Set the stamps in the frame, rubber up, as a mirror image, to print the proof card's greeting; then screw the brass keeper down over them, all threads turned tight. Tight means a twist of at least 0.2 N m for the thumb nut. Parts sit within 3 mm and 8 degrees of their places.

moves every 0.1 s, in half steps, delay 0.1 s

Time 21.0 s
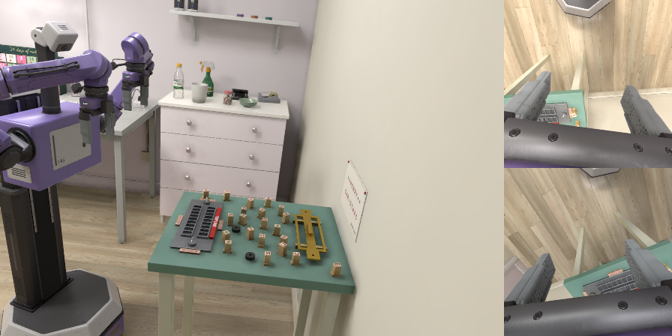C522 R390601531500600500532500595094e320567490 L400592598500600500532500595094e384565676

hold
R500496500 L500496500
R500488500e500488500 L500488500e500488500
R500474500e500474500 L500474500e500474500
R500460500e500460500 L500460500e501460502
R498448501e501452502 L498448501e499452498
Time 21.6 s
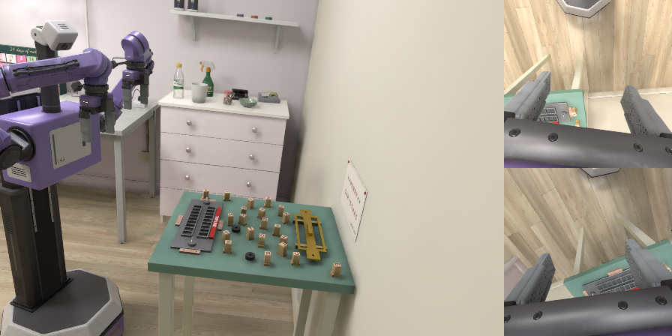C522 R391599530500600500532500595094e320564490 L400589598500600500531500595094e384561676

R498440501e500446504 L498440501e497446497
R500440500e499446503 L500440500e497446497
R500444500e501446502 L500444500e497446499
R500448500e500448500 L500448500e500448500
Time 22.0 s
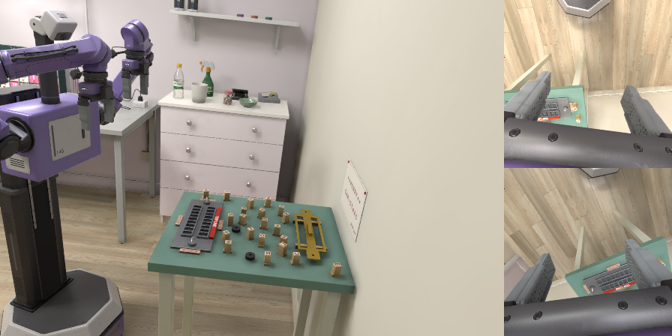C522 R390588531500600500532500595094e320554491 L400579599500600500532500595094e384551676

R500448500e500448500 L500448500e500448500
R500448500e500448500 L500448500e500448500
R500448500e502450499 L500448500e500448500
R500448500e503452497 L500448500e500448500
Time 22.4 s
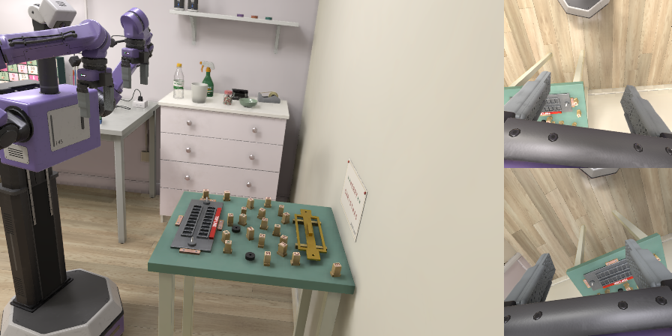C522 R390579531500600500532500595094e320545491 L400569599500600500532500595094e384542676

R500448500e502450499 L500448500e500448500
R500450500e498446501 L500450500e500448500
R500450500e497446503 L500450500e500448500
R500450500e498448501 L498450501e500450500
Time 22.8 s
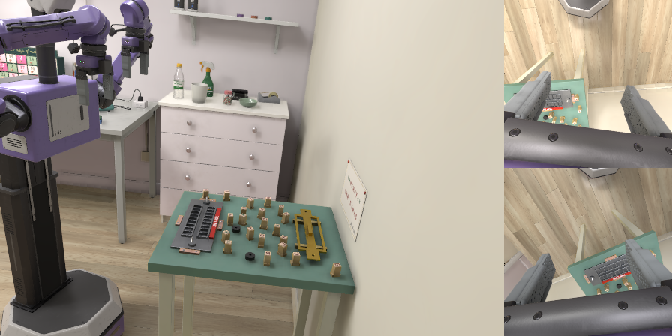C522 R391570530500600500532500595094e320536491 L400560598500600500532500595094e384533675

R500450500e500450500 L498450501e500450500
R500450500e500450500 L500450500e501450502
R500454500e501452497 L500454500e503452501
R500464500e500454496 L500464500e506456504
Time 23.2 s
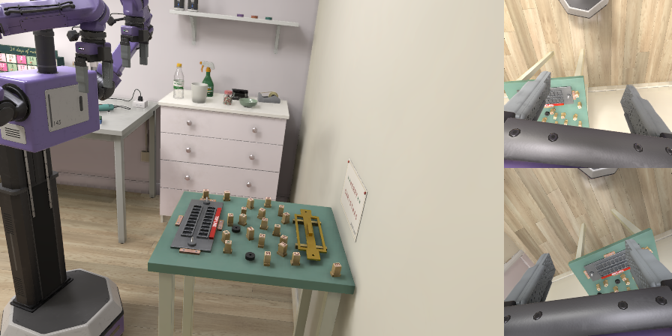C522 R391561531500600500532500595094e320527491 L400551599500600500531500595094e384524676

R500478500e500470496 L500476500e504470505
hold
R500496500
hold
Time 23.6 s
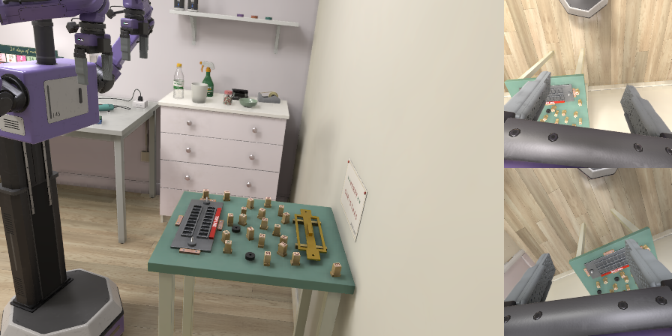C522 R390558531500600500532500595094e320523490 L400548599500600500532500595094e384521676

hold
hold
hold
B502500495
L500500500 B506500485
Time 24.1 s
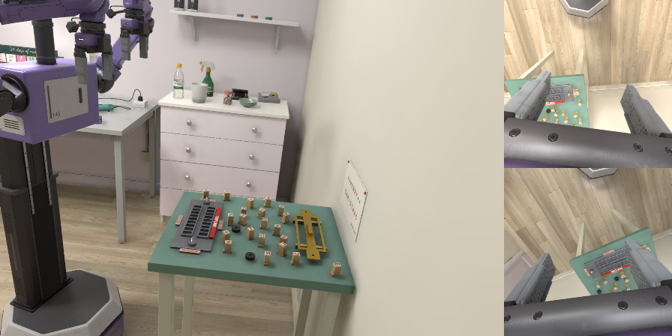C522 R390557530500600500532500595094e320523490 L400547598500600500532500595094e385521676

B512500473
R502502495 B516499461
B520499451
B524499443
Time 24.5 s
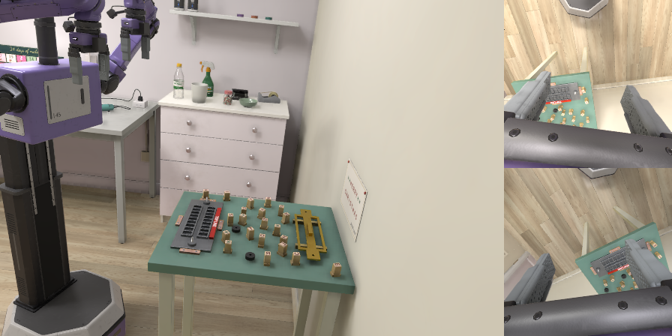C522 R389557522500600500540500592094e313523487 L405547589500600500540500592094e399521665

B528498437
L498500496 B530498429
R499500498 L500500496 B532498426
B533498424
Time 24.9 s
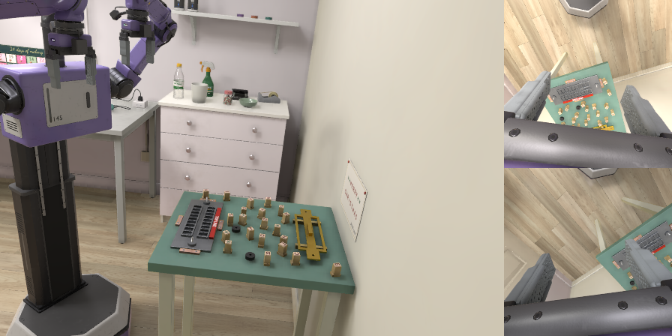C522 R383557503500600500558500582094e302523484 L412548565500600500558500582094e422521640

B533498422
B533497422
B532498425
B530498431
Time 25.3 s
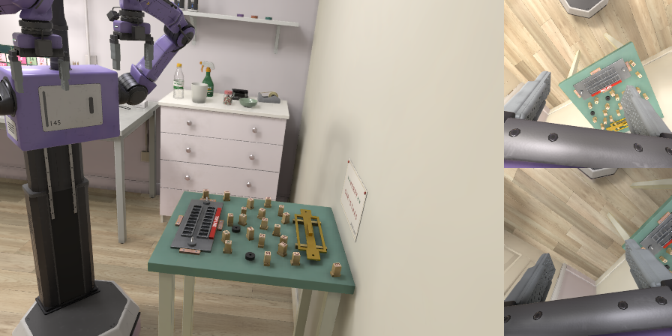C522 R371557482500600500575500566094e288523483 L414548536500600500575500566094e441520607

B527498437
B524498443
B520499453
L498498505 B516499463
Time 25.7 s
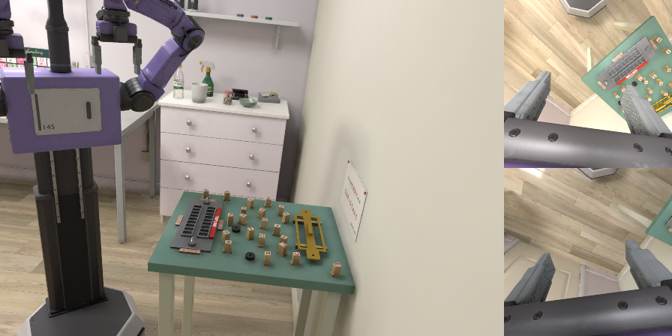C522 R358557468500600500586500551094e278523484 L410548513500600500586500551094e450520580

B512499473
R502498504 L501498506 B507499484
B503499497
R503498505 B504499509
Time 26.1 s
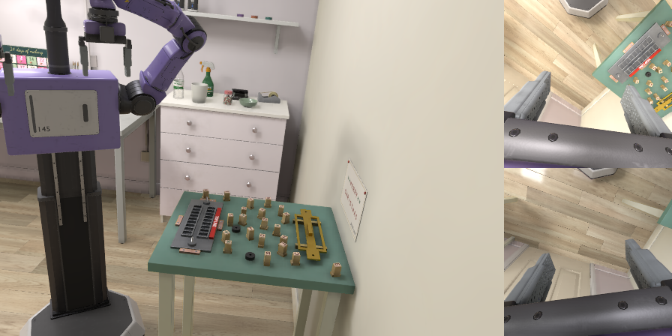C522 R353558463500600500589500545094e275523485 L408548504500600500589500545094e452520571

B509500522
R504500500 L504500500 B516500535
B522500547
B526501557
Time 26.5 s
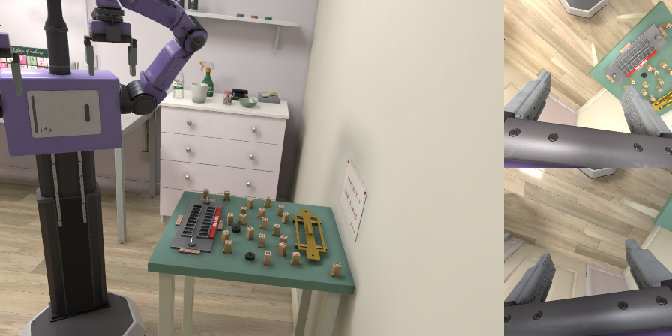C522 R363557461500600500586500551094e286523474 L414547506500600500586500551094e454521575

R506502495 B530501567
R505500502 L503500503 B533502574
B535502579
B536503581
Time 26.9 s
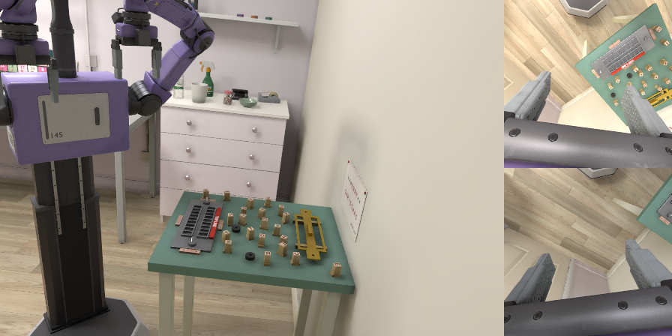C522 R391557454500600500574500567094e314523452 L433547509500600500574500567094e458521586

B536503581
B536503579
B534503573
B531502566
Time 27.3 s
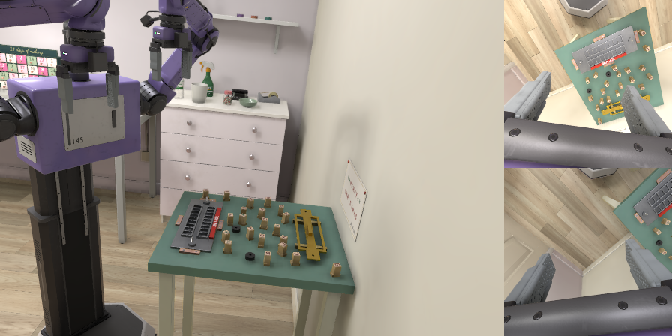C522 R425558455500600500557500582094e350523435 L454548517500600500557500582094e460521598

B526502557
B522502548
R494498501 B517501536
B511501522
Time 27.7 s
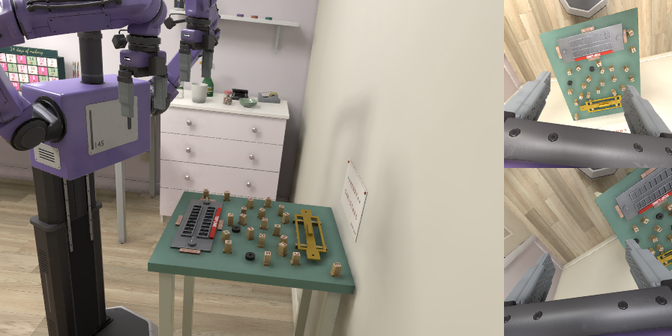C522 R449557460500600500543500590094e375523428 L466548527500600500543500590094e459521606

R495498498 B505501510
R492498497 L494498496
hold
hold
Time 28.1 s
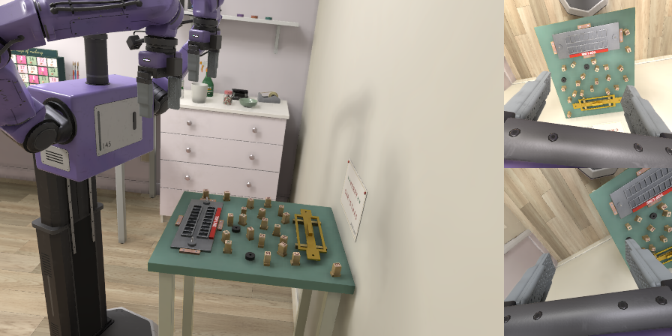C522 R453557461500600500540500592094e378523428 L468547528500600500540500592094e459521607

hold
hold
hold
hold
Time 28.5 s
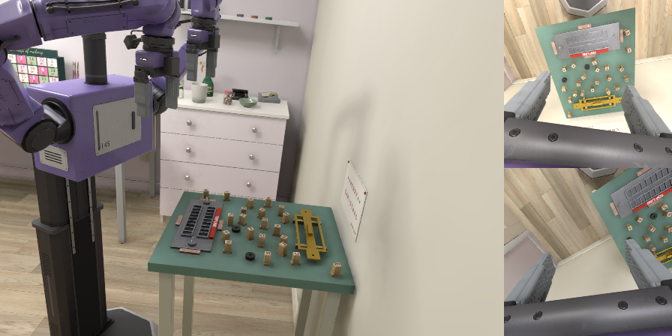C522 R452557461500600500540500592094e378523428 L468547528500600500540500592094e459520607

hold
L511518504500484500460 B500500500
L528540509501462502460
L557576518502430504460
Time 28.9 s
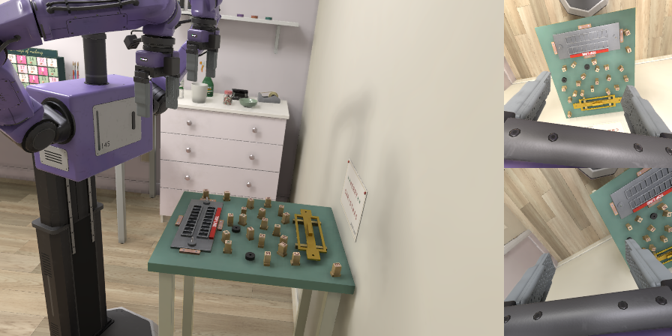C522 R452557461500600500540500592094e378523428 L469549528500600500535500594067e461522608

L578604526503402505477
L592626533503384505500
L595632534504374505500
L595634534506372504500
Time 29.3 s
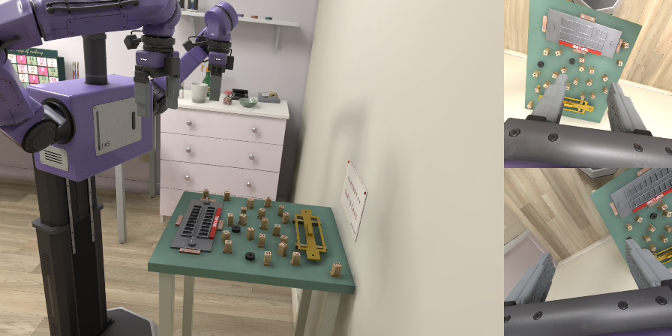C522 R452557461500600500540500592094e378523428 L482567533496600501478499598034e468531613

L594634532509372505500
L596636531509372505500
L596636533511372504500
L599636534512372503500
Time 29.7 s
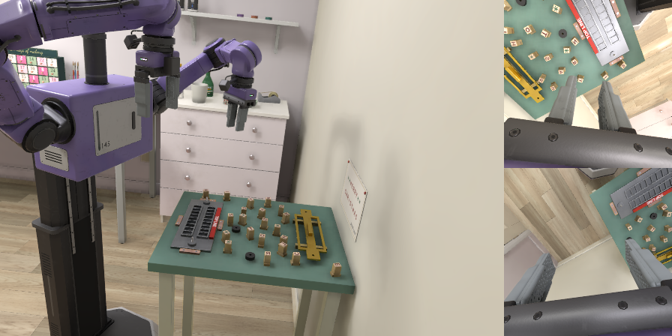C522 R452557461500600500540500592094e378523428 L499591538492600501416493554031e475541616

L599634534512372503500
L598634532514372502500
L596634533516372501500
L598636532518372501500
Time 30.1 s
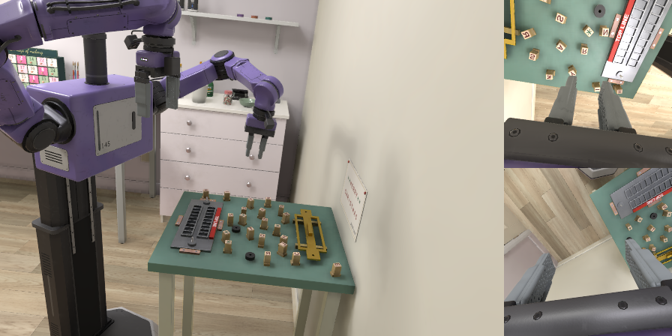C522 R452557461500600500540500592094e378523428 L516615544488599502403488479031e481551614

L599636534518372501500
L598634532520374500500
L594628532520380500500
L577604524517402499500
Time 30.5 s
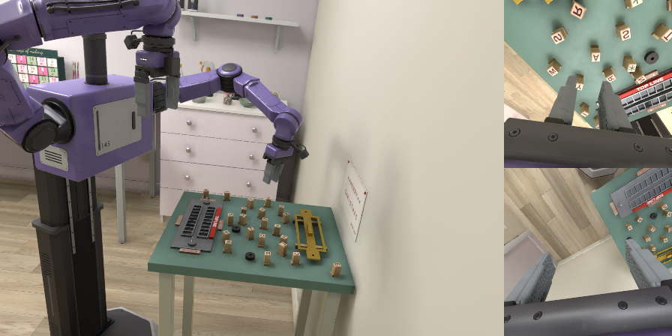C522 R452557461500600500540500592094e378523428 L533639550484599503446494416031e488562606

L556574516513430499500
L532538507505460497500
hold
hold
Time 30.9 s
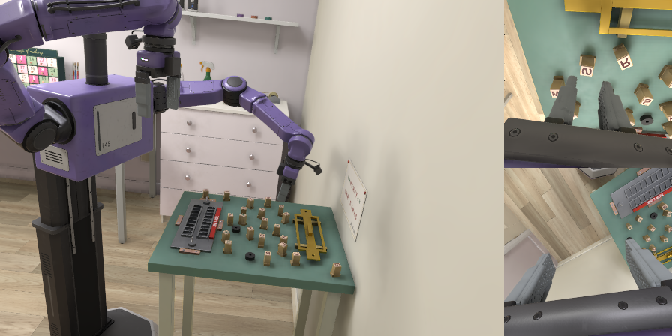C522 R452557461500600500540500592094e378523428 L542651553482598503483500401031e490569601

L500498500
hold
L502502499500498500500
L510508502500490500500
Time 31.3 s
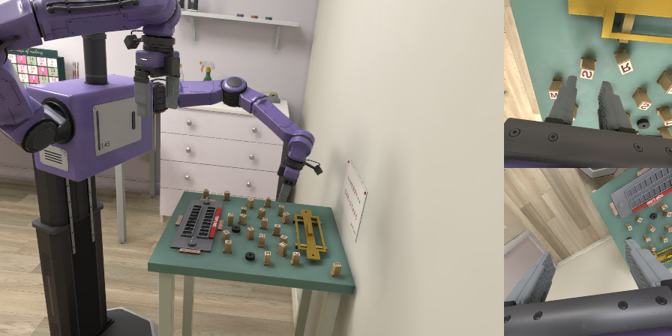C522 R452557461500600500540500592094e378523428 L542651553483599503484500401031e490569602

L515516504500482500500
L511532504
L501544502500492500500
L494550501
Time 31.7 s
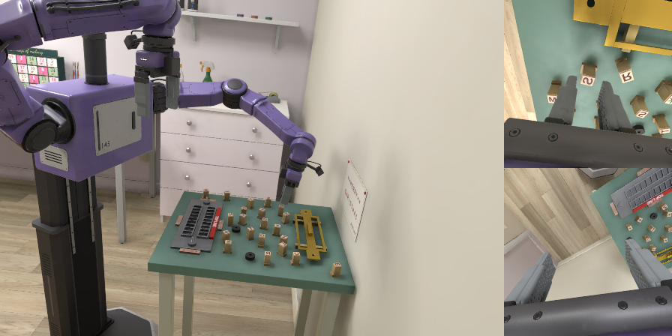C522 R452557461500600500540500592094e378523428 L544655554483598501492500400031e491572600

L492548502
L494534501
hold
hold
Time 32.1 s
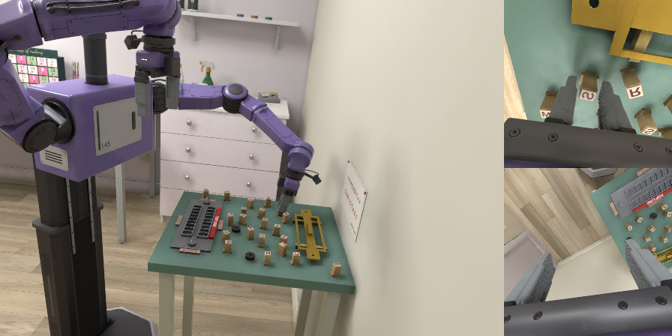C522 R452557461500600500540500592094e378523428 L543662554483598501493500400031e491575600

hold
hold
L500500500500500500469
hold
hold
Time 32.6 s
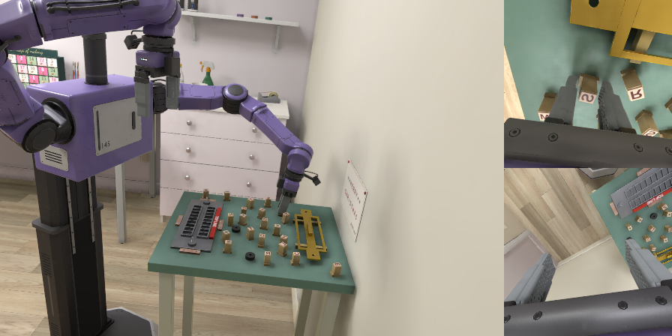C522 R452557461500600500540500592094e378523428 L543663554483598501493500400018e491575600

hold
hold
hold
L500472500
L496444500500502500500
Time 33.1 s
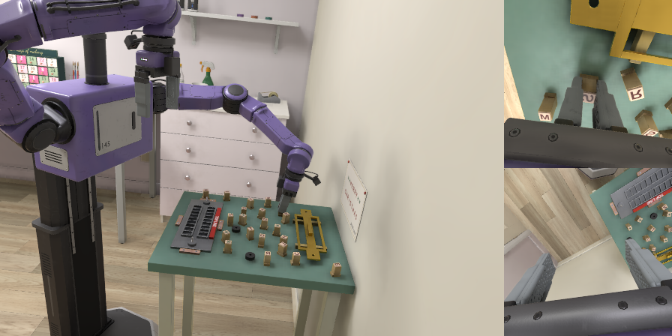C522 R452557461500600500540500592094e378523428 L543662554483598501493500400018e491574600

L479424498499512498500
L454426497499526498500
L416442495498548496500
L384462492498568496500
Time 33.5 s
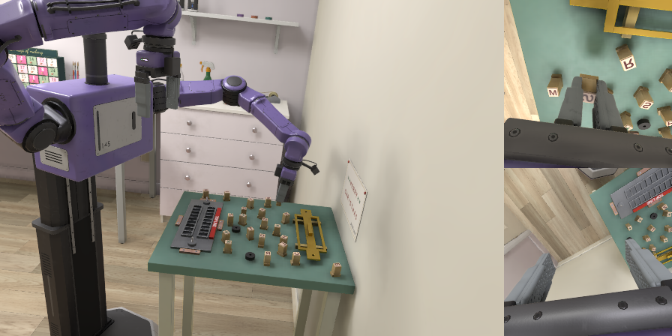C522 R452557461500600500540500592094e378523428 L536649553485599503479500402018e488566607

L361482489498582496500
L349492488498588496500
L347498489499590498500
L347500489502590499500
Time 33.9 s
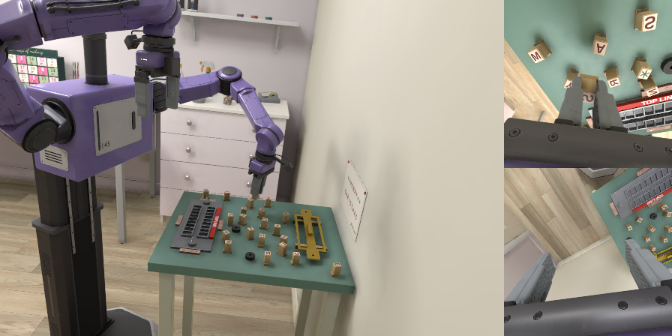C522 R452557461500600500540500592094e378523428 L511647551491599508434500425018e483560617

L347502489503590501500
L347502487505590502500
L347502489506588504500
L354504490506584504500
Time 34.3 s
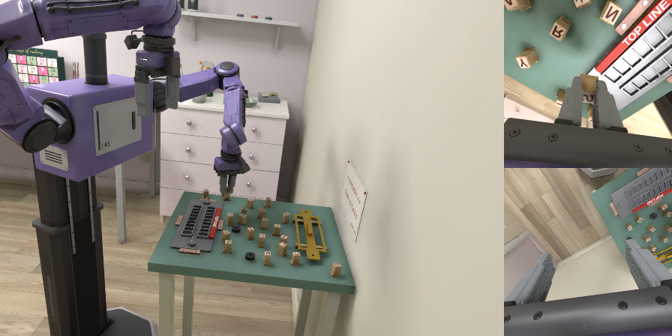C522 R452557461500600500540500592094e378523428 L485647549497599514405502470018e482556617

L382512493506570504500
L413516494504552505500
L450514497503530503500
hold
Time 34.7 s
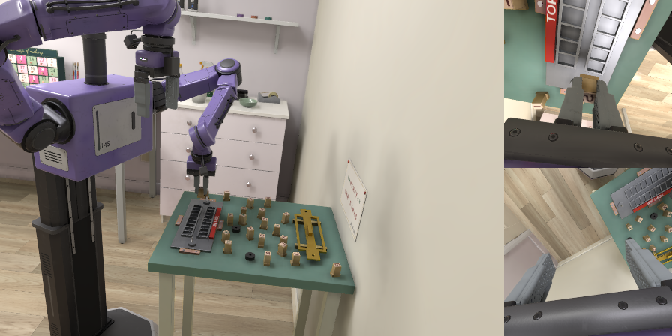C522 R452557461500600500540500592094e378523428 L468649548501598517400501504018e485554609

hold
hold
hold
L500520500500498500500
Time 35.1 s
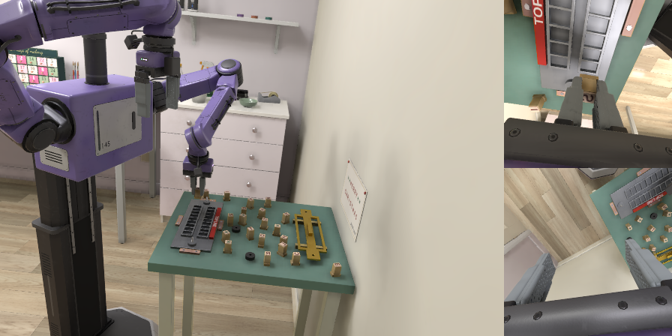C522 R452557461500600500540500592094e378523428 L467649548501598517400500506018e485554609

L500538500
L501550502
L501548502
L500538500
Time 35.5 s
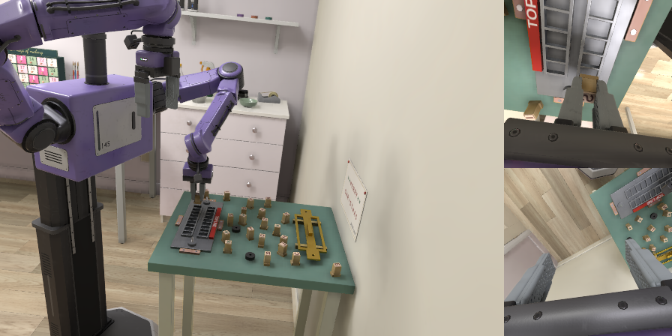C522 R452557461500600500540500592094e378523428 L467657548501598518400500505018e487558606

L500528500
L498518501
hold
hold
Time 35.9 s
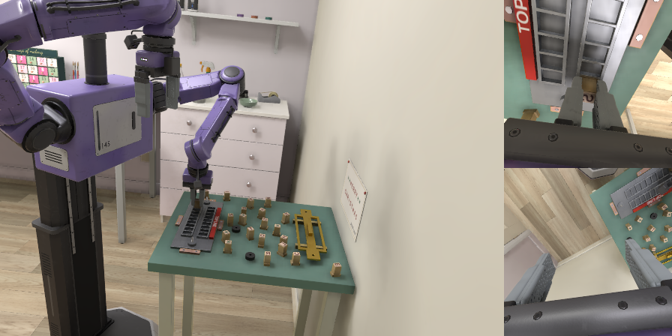C522 R452557461500600500540500592094e378523428 L467661548501598517400501505018e488560604

hold
L500500500501500502513
hold
hold
hold
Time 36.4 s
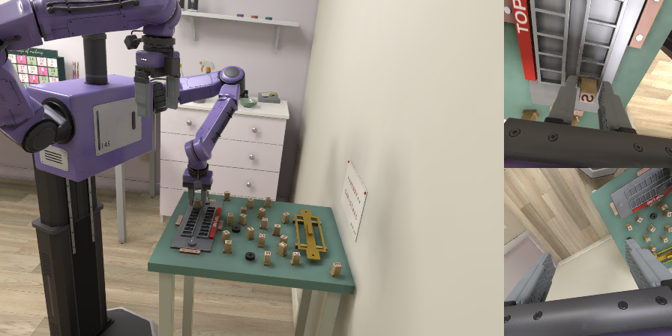C522 R452557461500600500540500592094e378523428 L467661548501598518400500505031e488560604

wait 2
L500470500
L502442499499496498500
L513442499498482496500
L529464500496464495500
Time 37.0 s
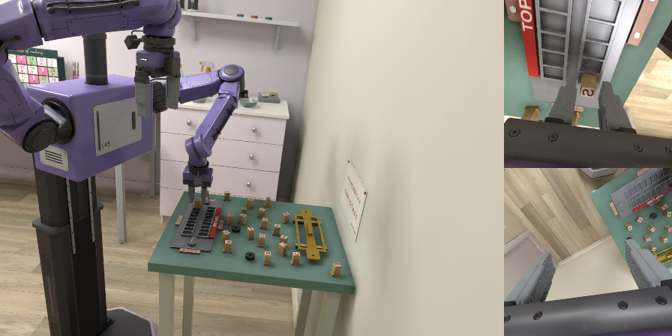C522 R452557461500600500540500592094e378523428 L468655548501598517400500503031e486556608

L553486500494432492500
L578496497491404489500
L593500497490384487500
L598500497490378487500
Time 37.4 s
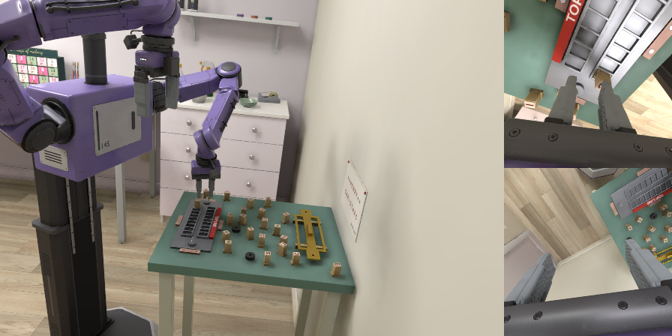C522 R452557461500600500540500592094e378523428 L477652547499599513408504461031e484559615

L598500499491374489500
L598500497491374491500
L600500498490374493500
L599500496491374495500
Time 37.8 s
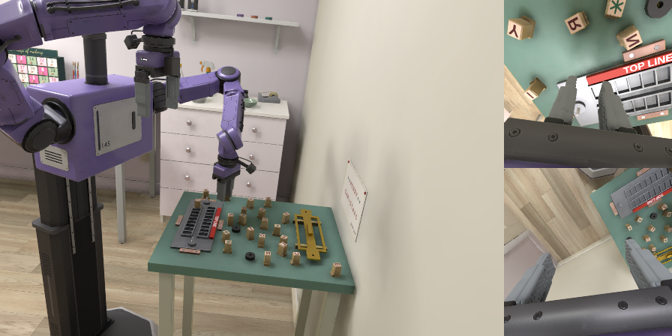C522 R452557461500600500540500592094e378523428 L495652547498600506461505408031e483564619

L600500498491372500500
L599500496492374502500
L598500497493374503500
L593500497494380505500
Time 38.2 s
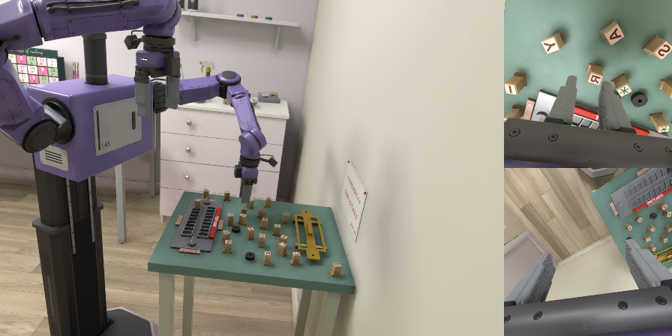C522 R452557461500600500540500592094e378523428 L512652546496600499537500407031e484567619

L576506498495402504500
L554508497497430503500
L529510500499460503500
L513504499
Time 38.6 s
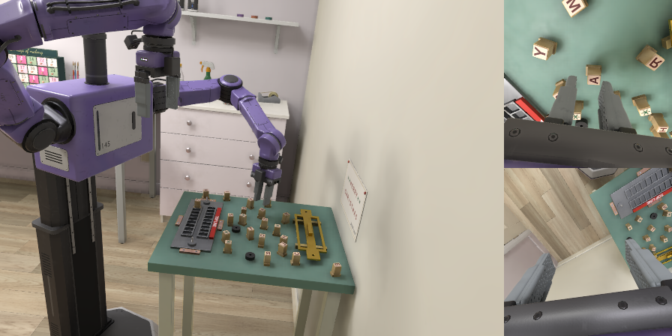C522 R452557461500600500540500592094e378523428 L525653546495600493581500441031e486570616

hold
hold
hold
L497522499
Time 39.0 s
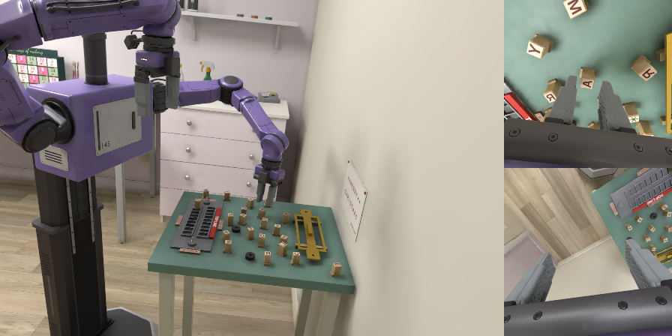C522 R452557461500600500540500592094e378523428 L526653546495600493583501445031e486570616

L497544497
L497556497500498500500e506530493
L498548496
L499530498
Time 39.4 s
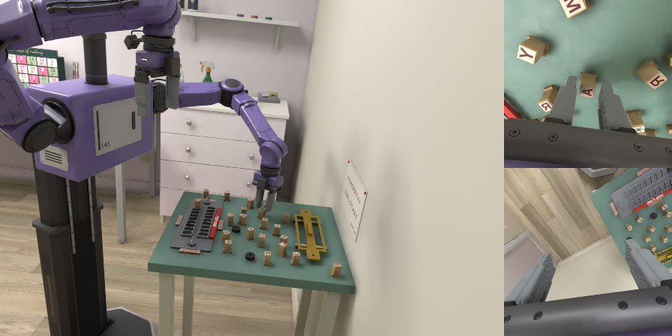C522 R452557461500600500540500592094e378523428 L525661545495600493584501445031e487574615

L499514498
hold
hold
hold
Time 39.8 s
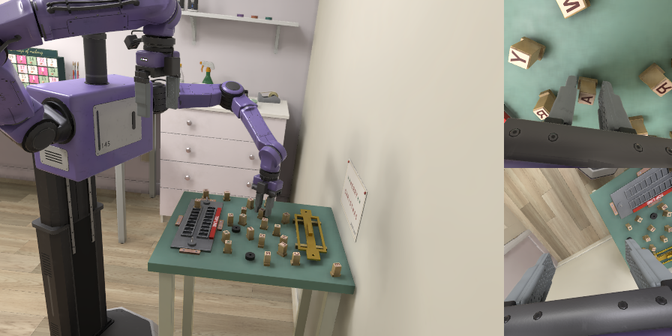C522 R452557461500600500540500592094e378523428 L525663545495600493584500445031e487575614

L498500501500500500469
hold
hold
hold
hold
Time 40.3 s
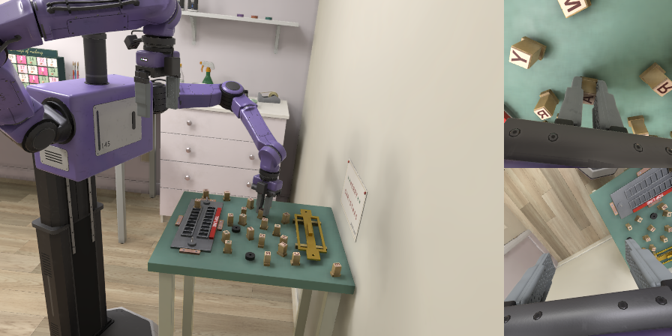C522 R452557461500600500540500592094e378523428 L525663545495600493584500445018e487575615

hold
L502472499
L500444500500504500500
L488424499499518498500
L469426499501536497500
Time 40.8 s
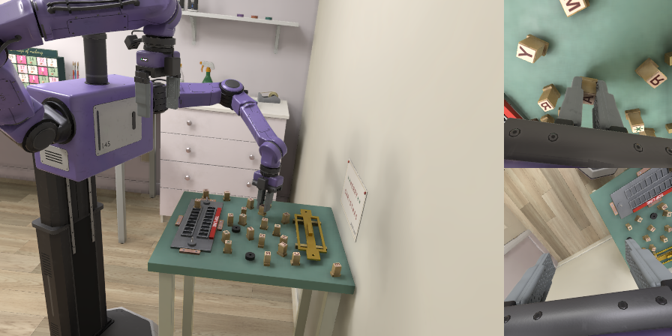C522 R452557461500600500540500592094e378523428 L525655545495600493582500443018e486572616

L444448497502568495500
L423472496503596492500
L409490493504616494500
L403498494504624494500
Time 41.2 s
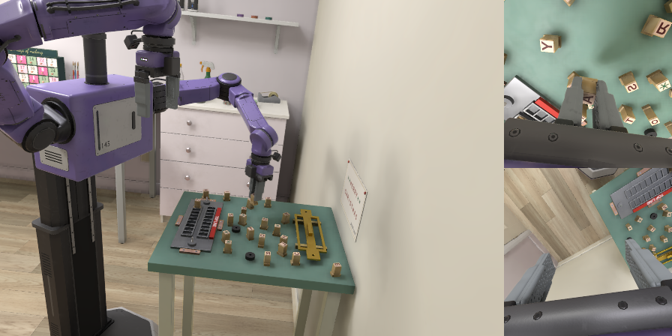C522 R452557461500600500540500592094e378523428 L513649544497600496543498410018e484567620

L401500495503628497500
L401500495504628498500
L400500493504628500500
L400500493506628499500
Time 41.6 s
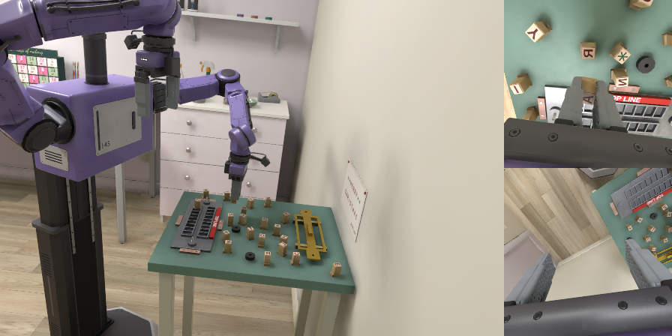C522 R452557461500600500540500592094e378523428 L496649543498600501468500405018e483564620

L400500493505628502500
L401500495506626504500
L403500494507624506500
L407500494507620506500
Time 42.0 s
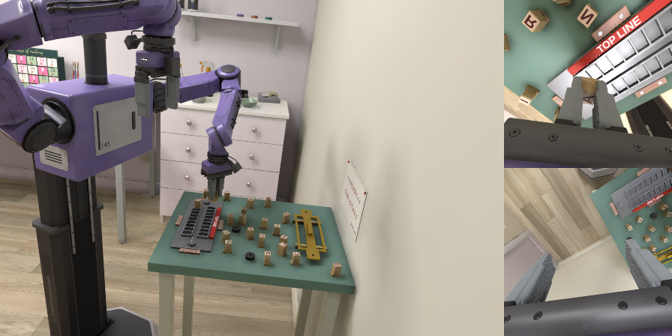C522 R452557461500600500540500592094e378523428 L478649542500600506411502455018e484559615

L423504496507598506500
L446508498504570505500
L471508498502540504500
hold
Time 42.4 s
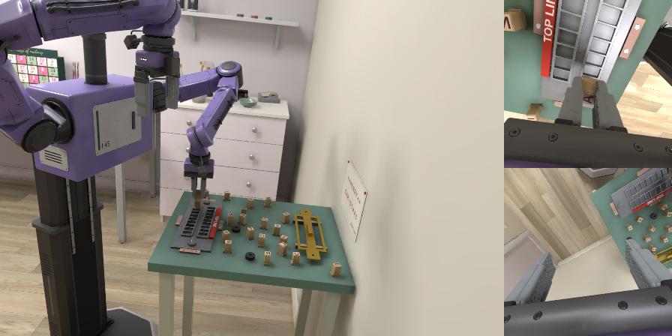C522 R452557461500600500540500592094e378523428 L467650541501600509400501503018e485556609

hold
hold
hold
L500518500
